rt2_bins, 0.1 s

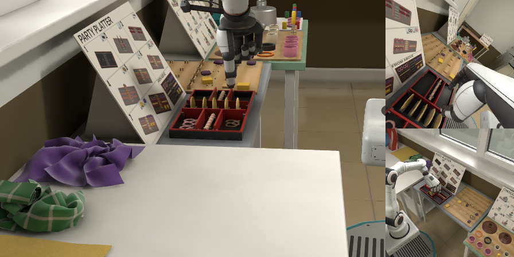R 517 81 825, 0 -3 -100, 14 -99 3, 31, tips 21 30 177, 21 103 178, 9 62 106, -14 57 94, -30 56 85. Base. Camera 169 1582 1266, 27 -89 -35, -96 -28 -4

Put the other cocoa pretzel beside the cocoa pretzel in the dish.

0 132 110 128 128 128 129 196 128 128 128 128 128 128 128 128 128 128 128 128 128 128 128 128 128 128
